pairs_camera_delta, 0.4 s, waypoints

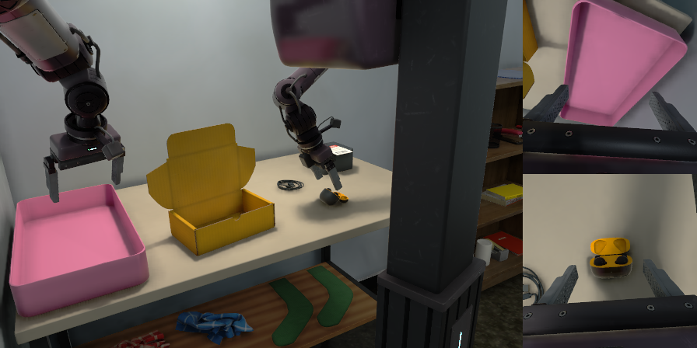R 191 17 1207, 42 78 47, 42 29 -86, 89. L -341 23 818, -24 77 60, -73 26 -63, 110. Base. Camera 500, -5 -94 -33

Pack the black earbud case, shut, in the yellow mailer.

R: position x=+5 y=+49 z=+18 rotation rx=-1.7 ry=+0.5 rz=+3.2 | L: rotation rx=-0.1 ry=+0.0 rz=+0.0 | base forward=+0 left=+0 turn_left=+0.0
